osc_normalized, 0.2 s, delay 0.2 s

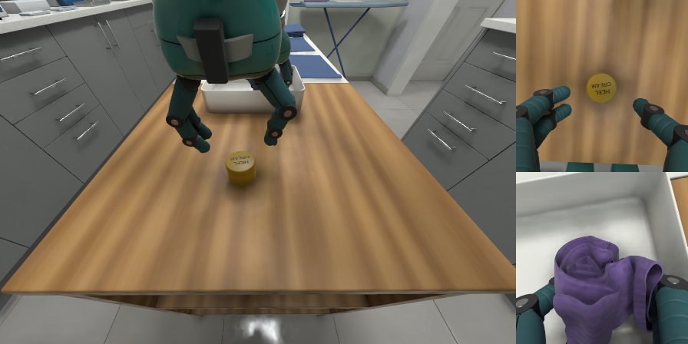R 672 -32 35, 41 -8 -91, -14 -99 2, 45, tips 0 -35 147, 12 27 149, -12 27 149. L 373 28 94, 22 0 -98, 1 -100 0, 72, tips 0 45 145, 12 -44 146, -12 -44 146. Base. Head 0 48. Camera 187 0 231, 67 0 -74, 0 -100 0

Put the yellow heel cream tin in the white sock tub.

[0.000, 0.000, 0.000, 0.000, 0.000, 0.000, -0.52, 0.000, 0.000, 0.000, 0.000, 0.000, 0.000, 0.000, 0.000, 0.000, 0.000, 0.000, 0.000, 0.000, 0.000, 0.000, -0.14, 0.000, 0.000, 0.000, 0.000, 0.000, 0.000, 0.000, 0.000, 0.000, 0.000, 0.000, 0.000, 0.000, 0.000]
